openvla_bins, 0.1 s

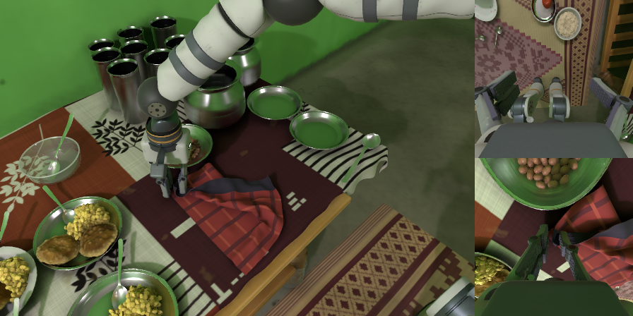R -133 57 762, -1 68 73, 100 6 -5, 20. L 222 275 398, 2 69 72, -60 -57 56, 120. Camera 612, -2 -69 -72

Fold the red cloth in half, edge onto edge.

125 128 129 129 125 131 42 128 128 128 128 128 128 255
